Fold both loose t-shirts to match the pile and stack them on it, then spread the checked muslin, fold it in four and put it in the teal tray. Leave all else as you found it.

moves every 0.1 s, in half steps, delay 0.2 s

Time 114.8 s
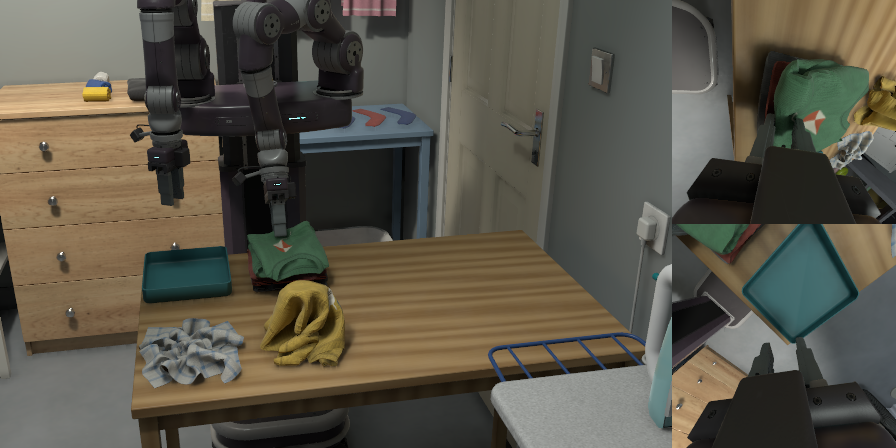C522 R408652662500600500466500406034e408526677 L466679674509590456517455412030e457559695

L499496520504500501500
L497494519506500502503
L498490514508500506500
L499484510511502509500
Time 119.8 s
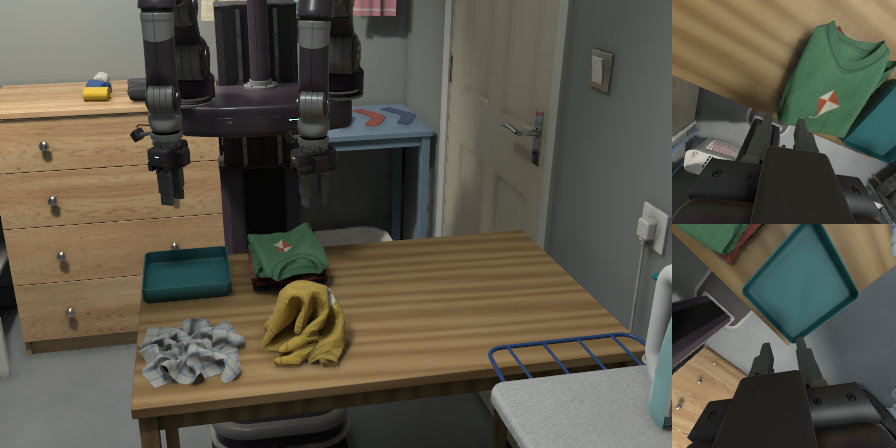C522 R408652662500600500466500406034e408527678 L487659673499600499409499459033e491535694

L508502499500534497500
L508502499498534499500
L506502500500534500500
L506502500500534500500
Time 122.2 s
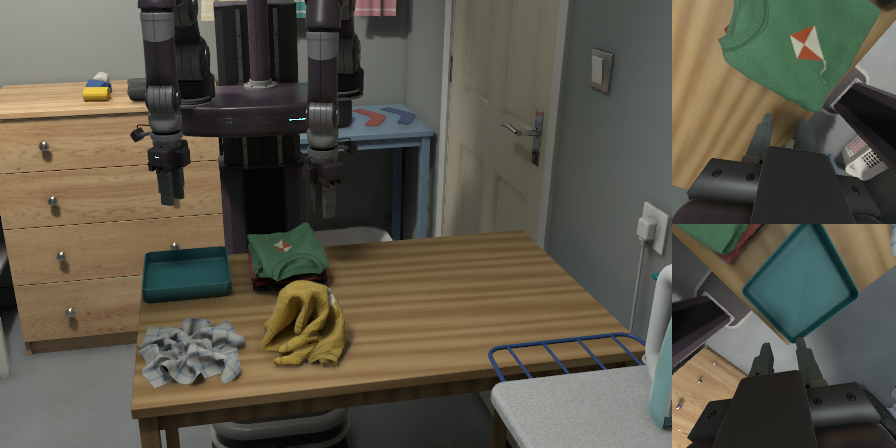C522 R408652662500600500466500406034e408527678 L492664671500600500446500584033e494539689

L500498503
hold
hold
L485502508
L470506514
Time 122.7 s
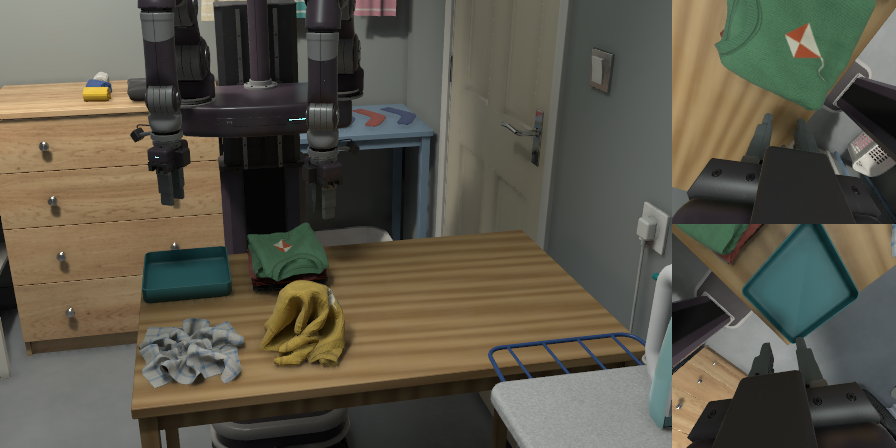C522 R408652662500600500466500406034e408527678 L492664671500600500451500587033e494540689

L463512516
L462518515
L471524510
L485530506
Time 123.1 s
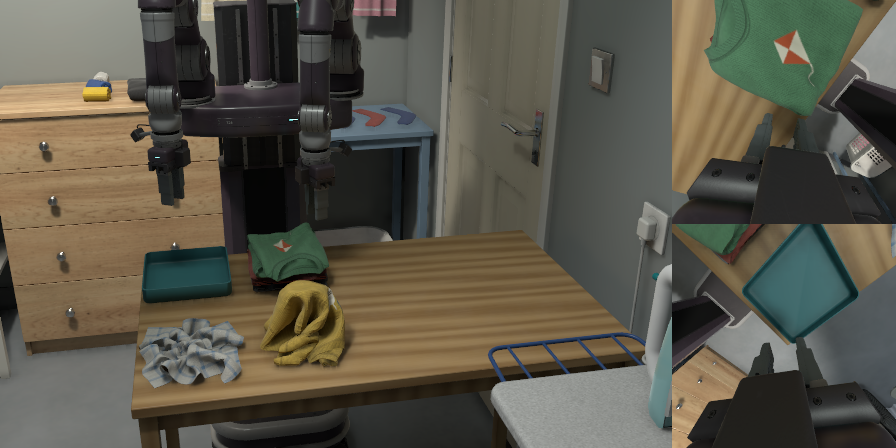C522 R408652662500600500466500406034e408527678 L487666673500600500451500587033e490541689

L493532505
L497528503
L499516502
hold
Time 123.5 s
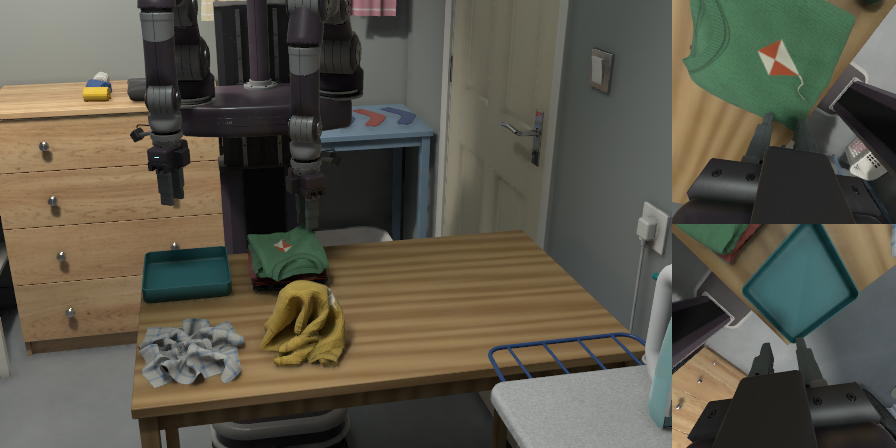C522 R408652662500600500466500406034e408527678 L482673674500600500451500587033e485547687

hold
hold
L503500503
L503504503
Re501500498 L502506501e502510504
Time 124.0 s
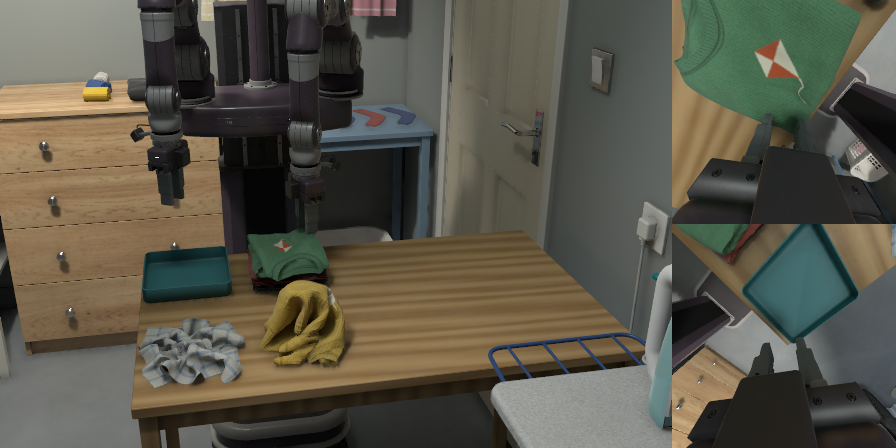C522 R408652662500600500466500406034e408527678 L482675674500600500451500587033e485549686

Re503500497 L500508503e502512507
L500508503e502512501
Re501500498 L502510501e502512501
L502510501e501512498
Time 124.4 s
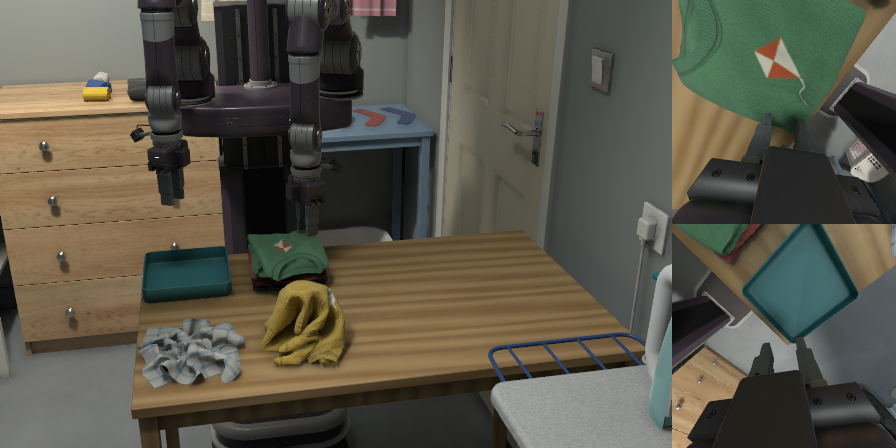C522 R408652662500600500466500406034e408527677 L482677674500600500451500587033e485551686

Re498500496 L502510501e502512501
L500510503e499510502
L500510503e500512497
L502510501e500510497
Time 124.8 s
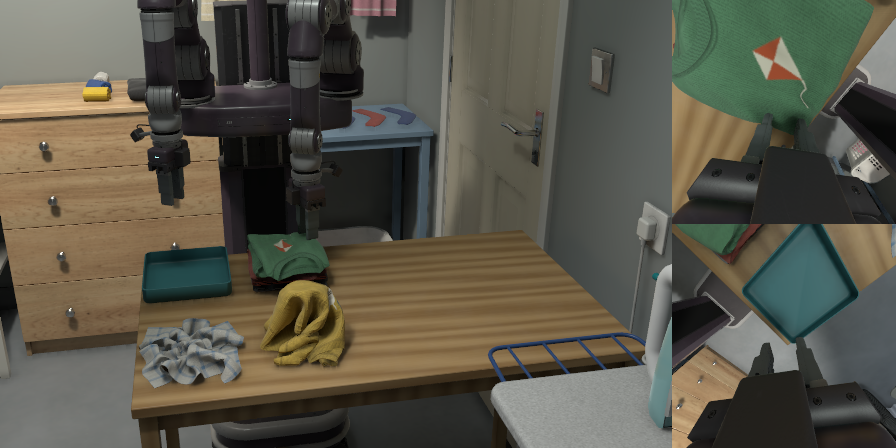C522 R408652662500600500466500406034e408526677 L483679674500600500451500587033e486553686

Re502500501 L502510501e502512501
L500510503e500512503
Re503502500 L500512503e500514503
L502498501
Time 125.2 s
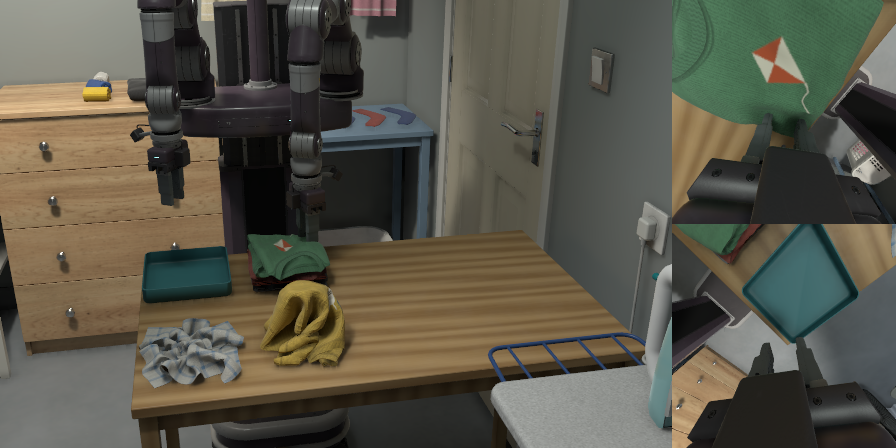C522 R408652662500600500466500406034e408526677 L483681674500600500451500587033e486555686

hold
hold
hold
L500500503
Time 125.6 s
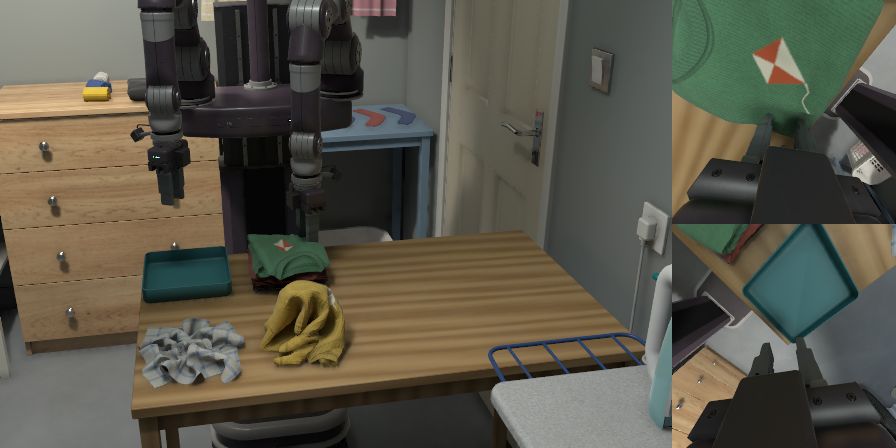C522 R408652662500600500466500406034e408527677 L483681674500600500451500587033e486556687

hold
hold
L500492503
L500478503
L502460501
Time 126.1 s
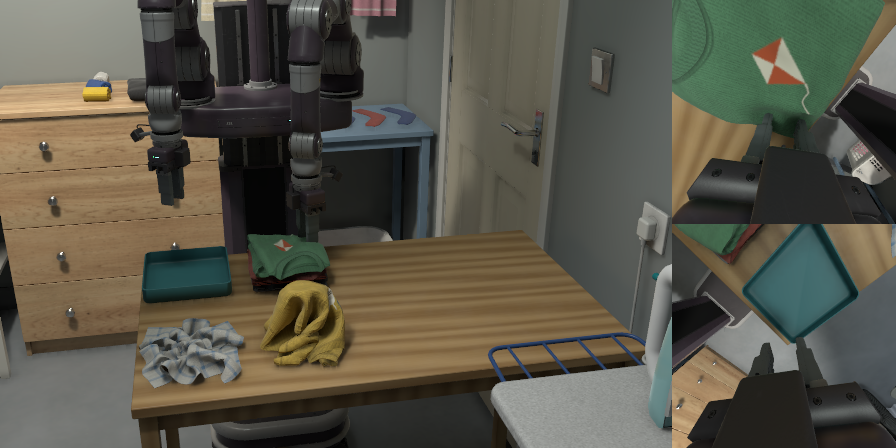C522 R408652662500600500466500406034e408527677 L482681674500600500451500587033e486556687

L503446500
L509442495500504500500
L518444491500512500503
L534448487502518501500
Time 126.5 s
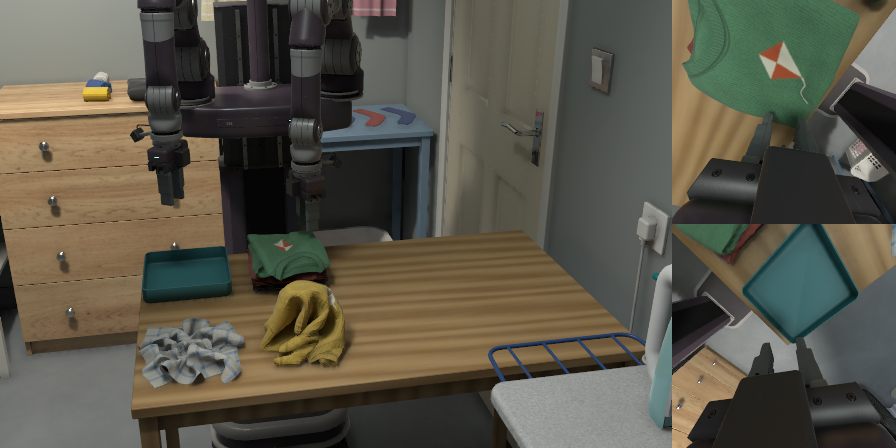C522 R408652662500600500466500406034e408527677 L483672674500600500451500587033e487548691

L551452483502520501500
L562458479500522500500
L568468478501524498500
L567476476500528497500
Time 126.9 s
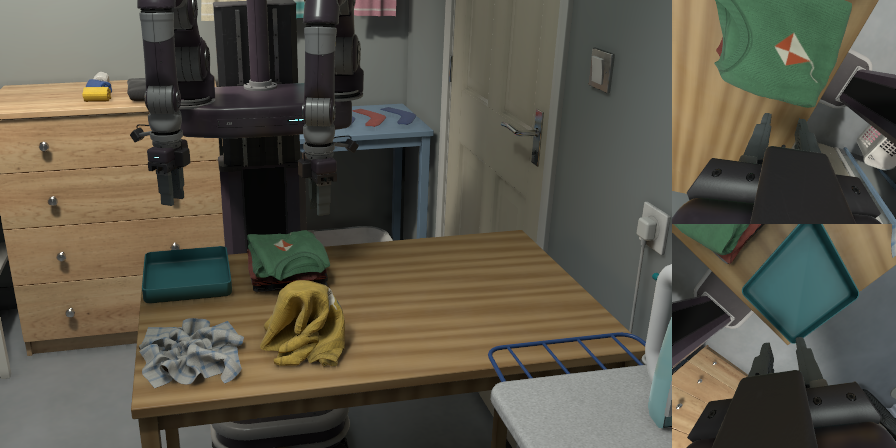C522 R408652662500600500466500406034e408527677 L492661670499600500463500593036e494539695

L567482476498530499500
L563486475500530500500
L559492476501528498500
L548496483500522497500
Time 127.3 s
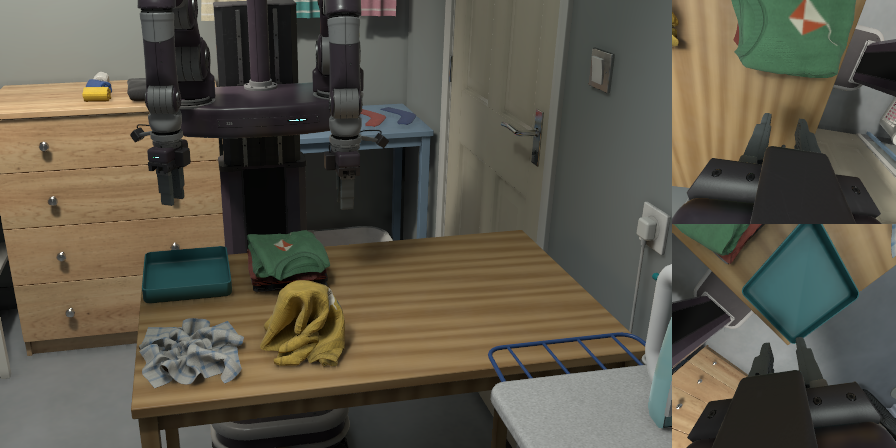C522 R408652662500600500466500406034e408527677 L506655664499600500484500599036e504536696

L536498488498516499500
L521498494498510499500
L507498498
hold
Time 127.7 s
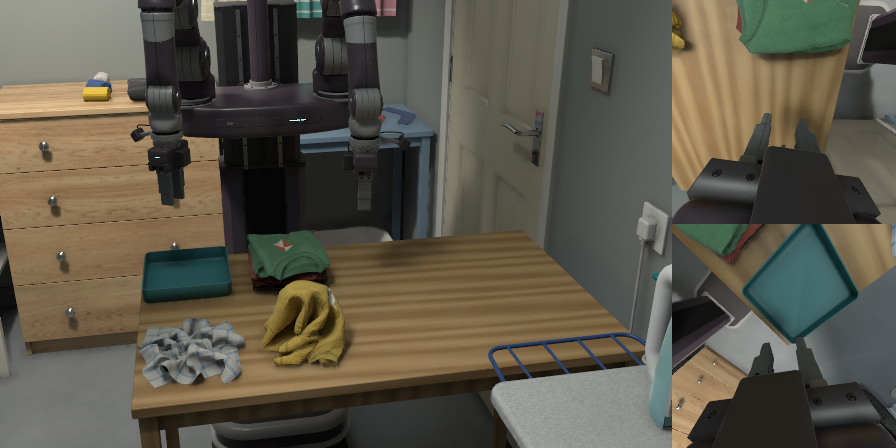C522 R408652662500600500466500406034e408527677 L516655660499600500500500600036e510537694

hold
hold
B503500505
B511500516
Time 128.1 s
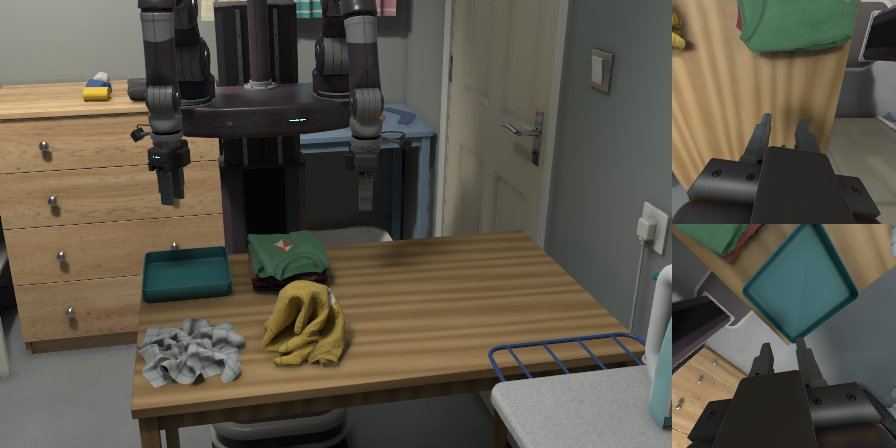C522 R408652662500600500466500406034e408527677 L516655660500600500500500600036e510537694

B520500530
B529501544
B536501555
B541501563
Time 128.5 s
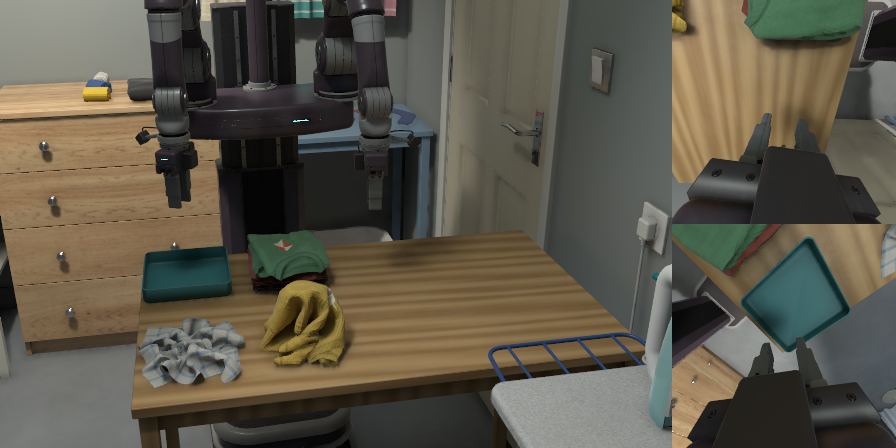C522 R415652654500600499472500404034e412527671 L523654659500600499494501600036e514537693

B545502569
B547503571
B546503570
B543502567
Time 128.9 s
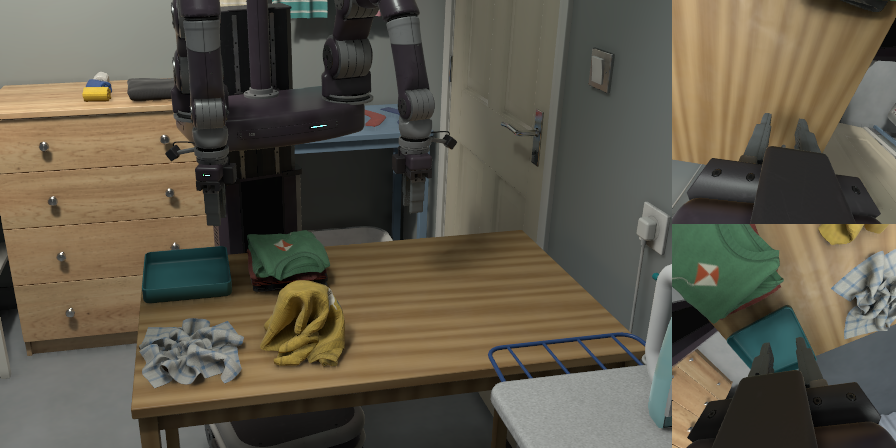C522 R441652629500600500492500400034e433527647 L546655656500600500474500597036e529537688

B538501560
B532501550
B525501538
B516500525
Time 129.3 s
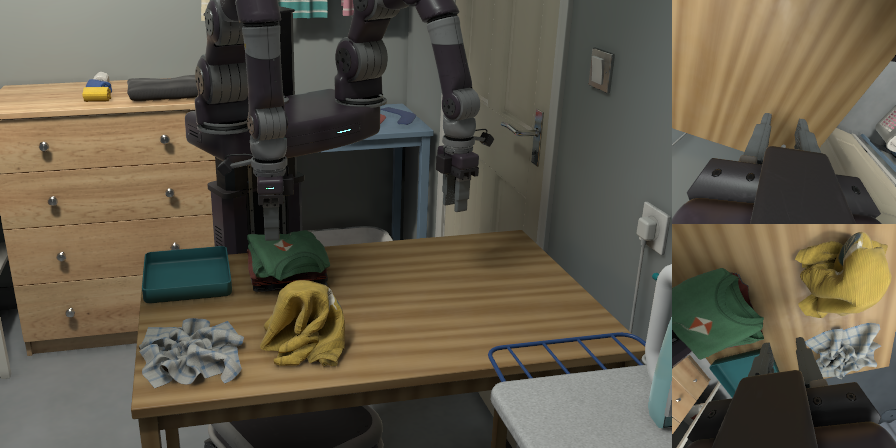C522 R471652612500600500512500401034e460526627 L568655659500600500455500590036e546537687

B507500511
hold
hold
hold
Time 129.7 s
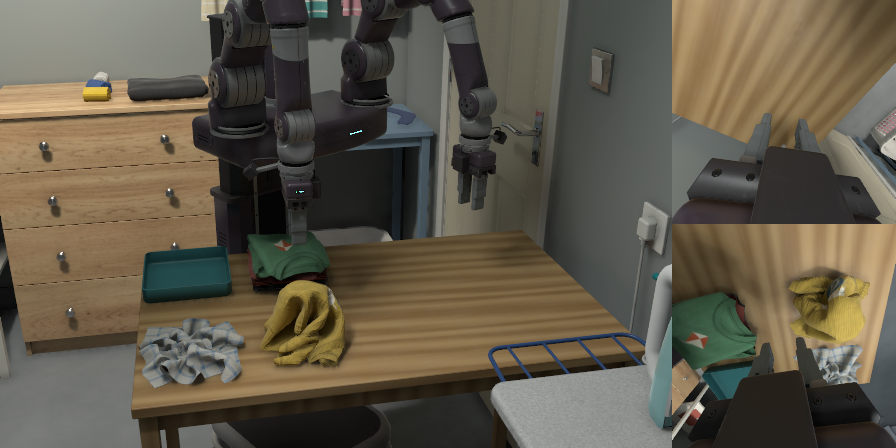C522 R481652608500600500518500402034e473526621 L575655661500600500450500586036e553537688

hold
hold
hold
hold
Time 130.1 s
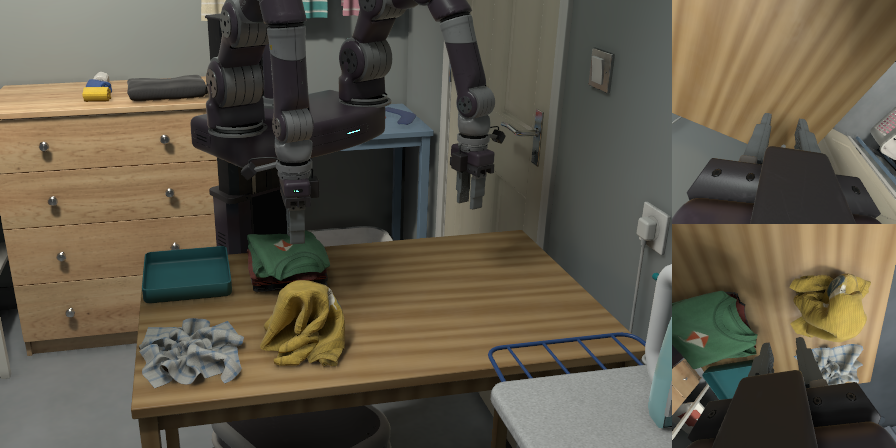C522 R481652608500600500518500402034e472527621 L575655661500600500450500587036e553537687

hold
R493498499500498500500 L493498499
R488498495 L487500494
R484500491500496500500 L478500489
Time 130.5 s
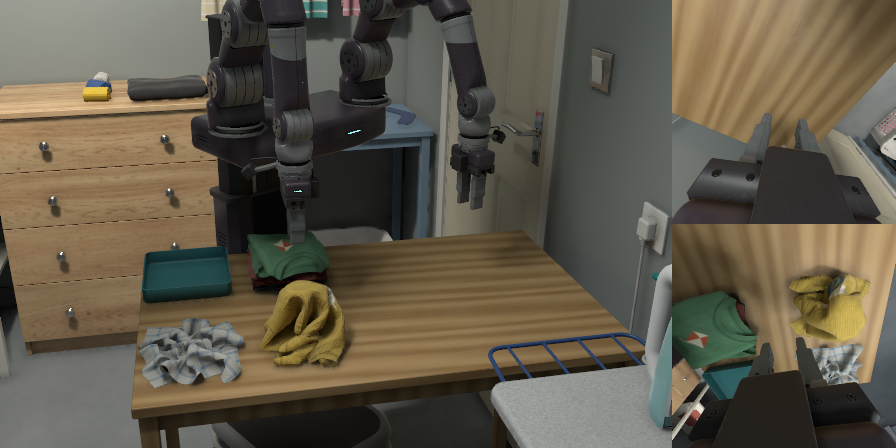C522 R481652608500600500518500402034e472526621 L575655661500600500450500587036e553537687

R478500489500494500500 L470500486
R471498488500492500500 L464500480
R468496486500490500500 L458502478497500500500
R464498483500490500500 L452504476
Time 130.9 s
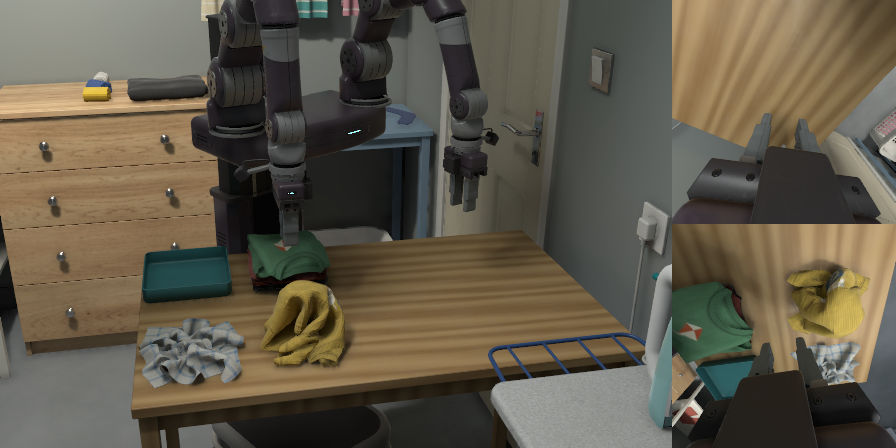C522 R477652605500600500522500402034e470527619 L570655658500600500450500587036e550537685

R461498481498490499500 L448504472497500500497
R459498481498488499500 L443504468497500500497
R457498480500486500500 L442504467
R454498480499486502500 L439504467
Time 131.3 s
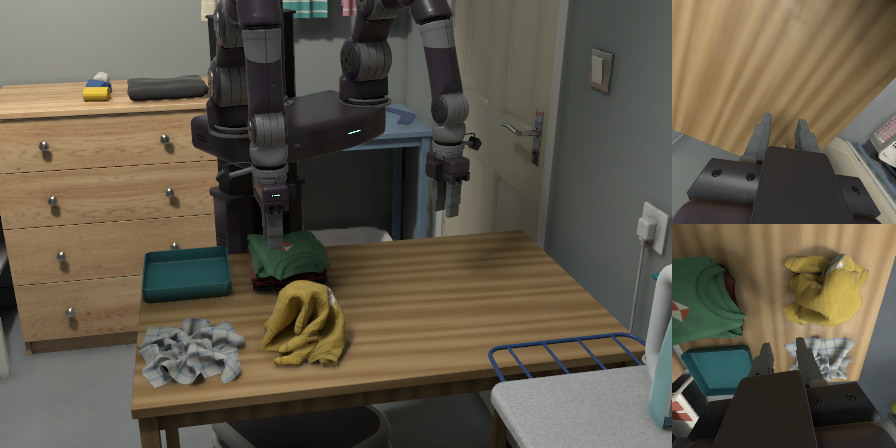C522 R468652601501600500530500405034e463527617 L559656651501600498450502586033e544537682

R454498480499486502500 L436506464497498500500
R457498480500484500500 L436508464
R459498481500484500500 L436508464497500500500
R459498481499486502500 L437508463
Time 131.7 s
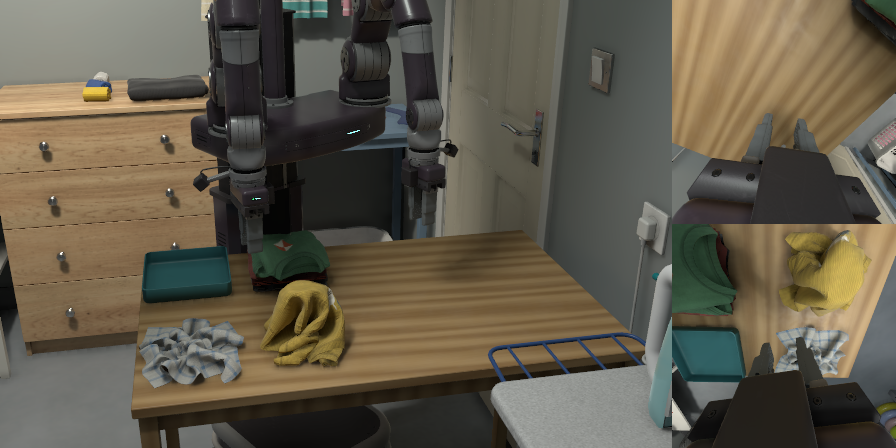C522 R458652596501600500540500409034e455527614 L545658643501600497449503586033e535539677

R460498482499486502500 L436510464
R463498485500484500500 L437508463497500500500
R465498486500484500500 L439508464
R468498486499486502500 L439510464496500502500
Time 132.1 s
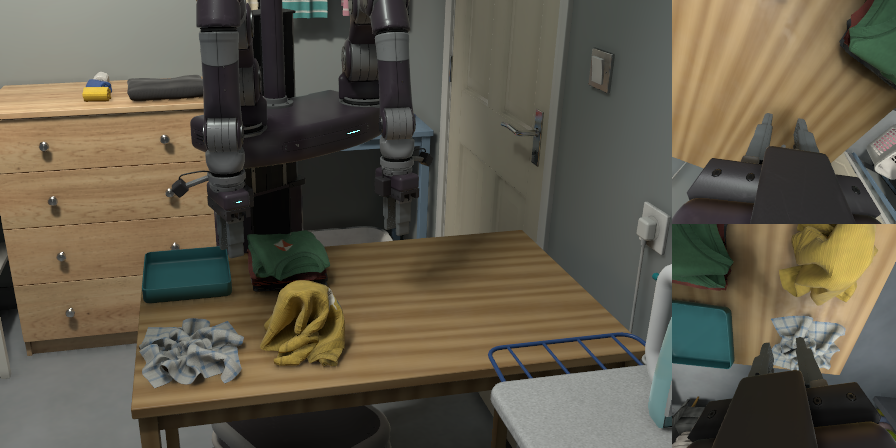C522 R449652591501600500551500414034e448528613 L530660635502600497449504586033e526542671

R468500486499488502500 L437510463
R469500487500488500500 L436510462497500500500
R471500488500488500500 L434510460497500497500
R469502487499488502500 L431510458
